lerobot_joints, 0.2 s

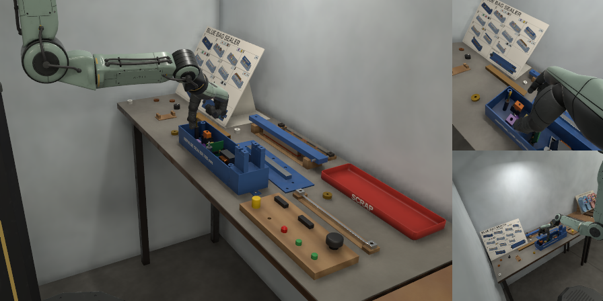R joints 12 -8 96 31 -56 -27, 516 31 106, 3 26 -96, 98 16 7, 51, tips 20 9 149, 20 104 150, 8 53 90, -13 48 80. Torso joints 836. Base. Camera -225 -1154 671, 51 74 -43, 83 -56 2
{"j1.pos": 12.3, "j2.pos": -8.1, "j3.pos": 96.1, "j4.pos": 31.3, "j5.pos": -55.9, "j6.pos": -27.5, "grip.pos": 44, "thumb_x.pos": 19.5, "thumb_y.pos": 8.5, "thumb_z.pos": 149.1, "index_x.pos": 19.5, "index_y.pos": 103.9, "index_z.pos": 150.0, "middle_x.pos": 7.7, "middle_y.pos": 52.6, "middle_z.pos": 89.6, "ring_x.pos": -13.2, "ring_y.pos": 48.5, "ring_z.pos": 79.9, "t1.pos": 835.8, "forward.pos": 0.0, "left.pos": 0.0, "turn_left.pos": 0.0}

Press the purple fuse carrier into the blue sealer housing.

{"j1.pos": 13.8, "j2.pos": -7.6, "j3.pos": 94.7, "j4.pos": 36.6, "j5.pos": -56.5, "j6.pos": -35.0, "grip.pos": 57, "thumb_x.pos": 19.5, "thumb_y.pos": -3.5, "thumb_z.pos": 149.1, "index_x.pos": 19.5, "index_y.pos": 114.9, "index_z.pos": 150.0, "middle_x.pos": 7.7, "middle_y.pos": 52.5, "middle_z.pos": 89.5, "ring_x.pos": -13.3, "ring_y.pos": 48.5, "ring_z.pos": 80.2, "t1.pos": 835.8, "forward.pos": 0.0, "left.pos": 0.0, "turn_left.pos": 0.0}
